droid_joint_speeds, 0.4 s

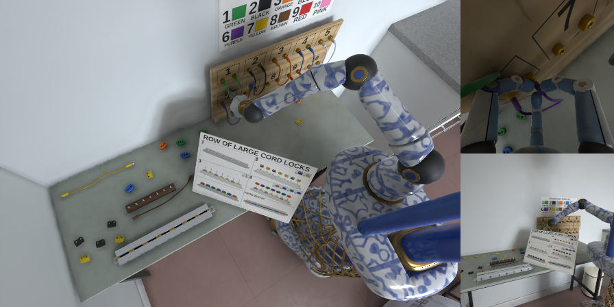R joints -23 62 42 87 -104 59 -89, 571 405 141, 70 0 -71, -65 -41 -64, 12, tips 0 -14 132, 12 7 132, -13 6 132. Torso joints 588. Base. Camera -20 644 1016, 38 -15 -91, -29 -96 4

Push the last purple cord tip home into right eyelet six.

[-0.18, 0.02, -0.27, 0.30, -0.76, 0.22, 0.88, 0.84, 0.000, 0.000, 0.000, 0.003, 0.000, -0.002, -0.001, 0.002, -0.001, 0.000, 0.000, 0.000, 0.000]
